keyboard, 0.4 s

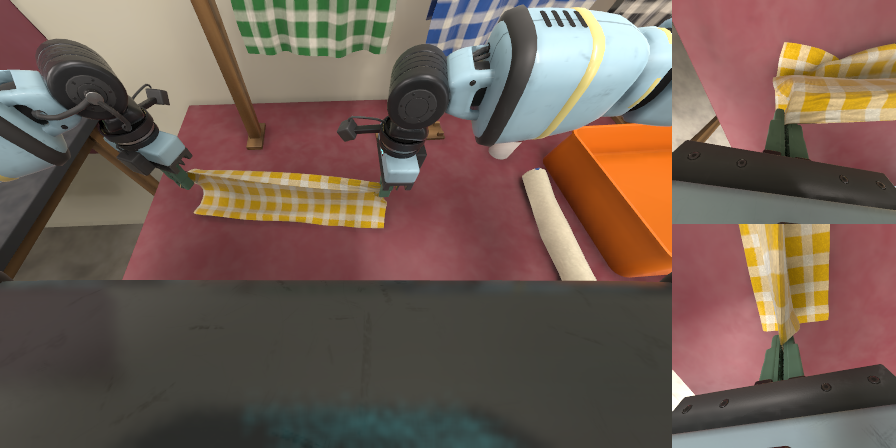R 99 378 272, 0 100 0, -1 0 100, 3. L -318 379 291, 0 100 1, 94 0 -34, 2. Base. Head 0 63. Camera 1276, 0 89 45, 100 0 0

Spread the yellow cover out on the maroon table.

R> r6 s32 L> r6 s36
